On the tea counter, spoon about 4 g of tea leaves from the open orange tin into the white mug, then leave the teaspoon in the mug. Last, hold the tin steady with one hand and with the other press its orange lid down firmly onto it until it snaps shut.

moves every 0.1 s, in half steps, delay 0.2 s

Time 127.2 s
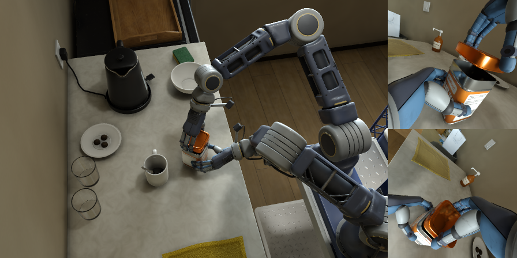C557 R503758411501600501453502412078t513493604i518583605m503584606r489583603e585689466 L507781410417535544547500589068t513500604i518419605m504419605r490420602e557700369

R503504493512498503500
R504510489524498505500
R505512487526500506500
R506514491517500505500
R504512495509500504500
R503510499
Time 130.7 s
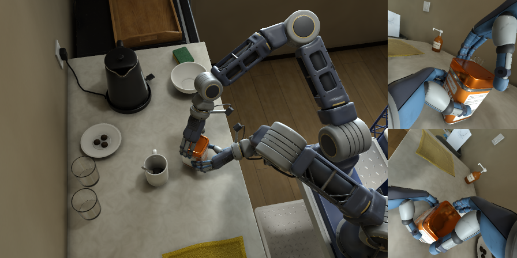C557 R504765411500600506453506412081t512487602i517591603m503592605r489592602e582689465 L508781410417535544547500588068t513500604i518419605m504419605r490420602e557700369

R503474499
R503484497
hold
hold
hold
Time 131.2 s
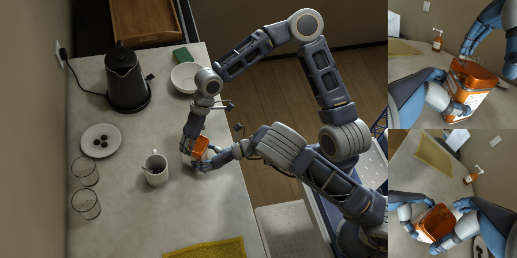C557 R504760411500600507453506412081t512487602i517591603m503592605r489592602e583687464 L508781410417535544547500588068t513500604i518419605m504419605r490420602e557700369

R505496504494502500500t500512503i500491503m500487501r500487500
R507492509487502499500i500490503
R508494512489502500500t500510502r500487500
R507500509t500507501i500488501m500488500r500489500e509516516
R505504504t500511500i500488500m500496500r500494500
R504504501m500495500r500494500
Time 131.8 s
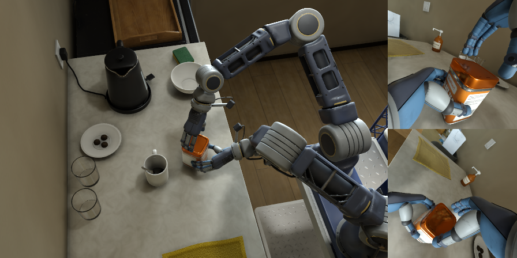C557 R504760412501600500452501412071t512497605i517583605m503580606r489579602e586690467 L508781410417535544547500588068t513500604i518419605m504419605r490420602e557700369

R503504499t500503500i500497500m500497500
R503504499t500503500i500499500
R503502499t500503500i500497500m500499500
Rt500502500i500499500m500499500
Rt500505500i500497500m500497500 Lt502478499
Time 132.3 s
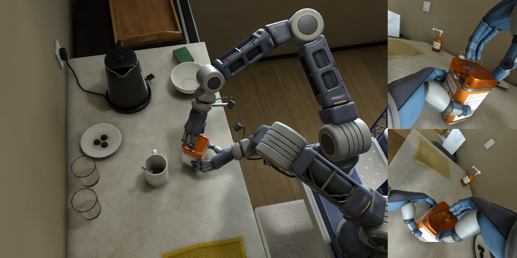C557 R505761413501600500452500412053t512506605i517572606m503572606r489571602e586691468 L508781410417535544547500588068t513500604i518419605m504419605r490420602e557700369

Rt500499500i500501500m500499500
R503500499t500499500
R503504499
R503508499
R503512499
R502514501
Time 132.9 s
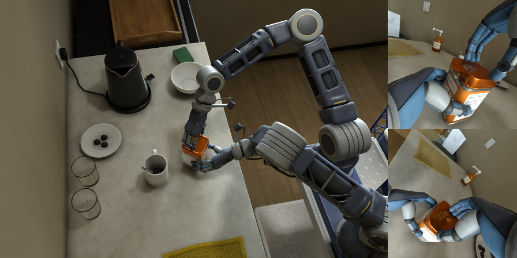C557 R505762413501600500452500412050t512508605i517570606m504571606r489571602e586691468 L508781410417535544547500588068t514500604i518419605m504419605r490420602e557700369

R502518501
R504522501
R504528501i500501500m499502501
R504530501
R506532502t500501499m499503501
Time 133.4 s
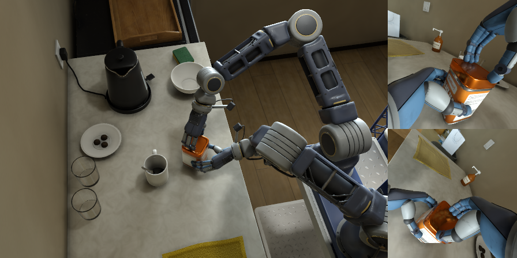C557 R505763413499600499452498412049t513507605i518569605m504569605r489571602e585693469 L508781410417535544547500588068t513500604i518419605m504419605r490420602e557700369

R505534504i500503501m499504502
Rt500502500
R505536504t500503500m499505502
Ri500503501
Ri500504501m498506502
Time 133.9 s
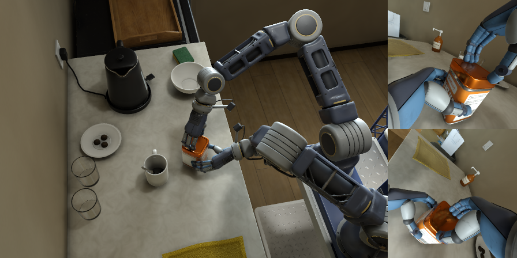C557 R504763413499600497452497412050t512507604i518569604m504569604r489571602e586694470 L508781410417534544547500588068t513500604i518419605m504419605r490420602e557700369

R504536501t500503501i500504502
Rm498506503
R504532501 Lt500483500i499509501m500505500r500502500
R504512501t500503500i500505501m499505502 Lt500494500i500503500m500502500r500501500
R504486501t500503500 Lt500501500i500499500m500499500r500499500
R505450510 Lt500503500i500497500m500497500r500497500
R504414523t500507500i500496499m501497499 Lt500505500i500495500m500495500r500495500
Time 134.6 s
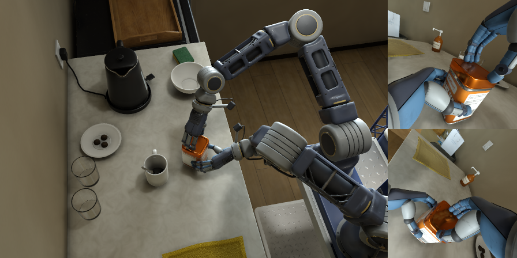C557 R505763413500600498452498412051t513509605i518572606m503574606r489571602e586693470 L508781410417535544547500588069t513500604i518418605m504418605r490420602e557700369

R506410539t501514498i500490499m501493498 Lt500511498i500495500m500492500r500491500
R507426548t501518497i500488499m501492498 L504498500t500509498i500495499m500494500
R507444543t500495500i500501500m500499500 L513492494t500505499m500497500
R505458532t499487501i500505500 L524484488
R505476519 L535476482
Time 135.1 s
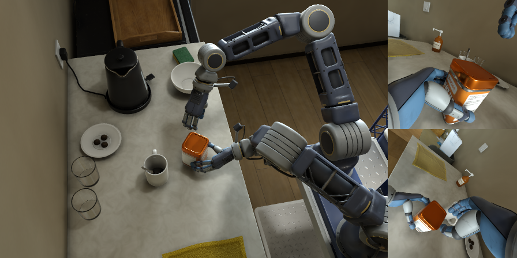C557 R505745422500600500452500412030t514523603i518564605m503568605r489571602e592687468 L508781410417535544547500589081t513511603i518411604m503410605r490411602e557700369

Rm500501500 L544470476
L546464475
L543462478
L538462480e515466482
L531462482
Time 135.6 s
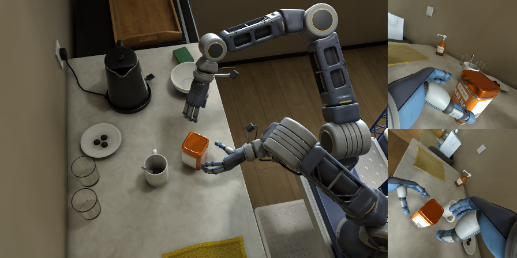C557 R506740425501600500452500412050t512508604i518570605m503571605r489571602e594686468 L518774405417535544547500588081t513511603i518412605m503410605r490410602e560692367

L525468486
L518474492
L510486495
hold
L503498499
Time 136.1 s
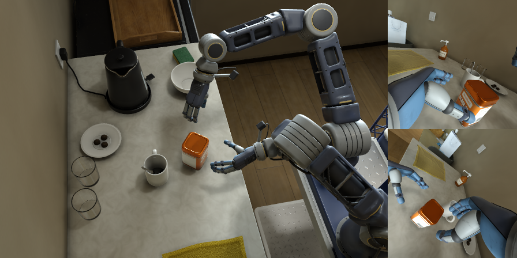C557 R506740425501600500452500412050t512508604i518570605m503571605r489571602e594686468 L524766401417535544547500588081t513511603i518412605m503410605r490410602e565684363

hold
hold
hold
hold
hold
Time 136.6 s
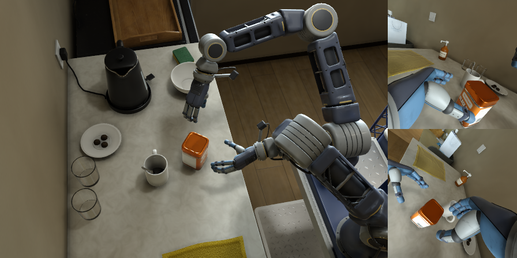C557 R506741425501600500452500412050t512508604i518570605m503571605r489571602e594686468 L524766401417535544547500589081t513511603i518412605m503410605r490410602e565683363

hold
hold
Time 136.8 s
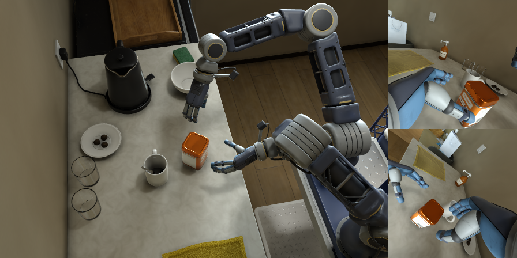C557 R506741425501600500452500412050t512508604i518570605m503571605r489571602e594686468 L524766401417535544547500589081t513511603i518412605m503410605r490410602e565683363

hold
hold
hold
hold
hold
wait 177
done
